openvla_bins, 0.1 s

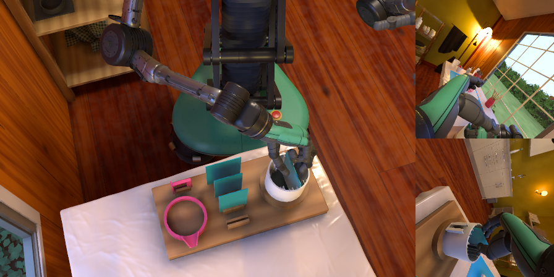R 181 63 898, 23 86 46, 94 -32 11, 18, tips 15 30 124, 24 64 126, 7 64 125, -10 41 63, -22 40 57. L 320 -152 701, -92 39 -1, -33 -76 56, 96, tips 15 12 123, 21 -106 124, 4 -106 125, -13 -107 122, -28 -104 102. Camera 1716, -3 -44 -90

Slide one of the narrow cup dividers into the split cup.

128 126 124 128 128 128 49 128 128 128 128 128 128 128 128 128 128 128 129 128 128 128 128 128 128 128 128 128 255 128 128 128 128 128 128 128 128 128 128 128 128 128 128 128
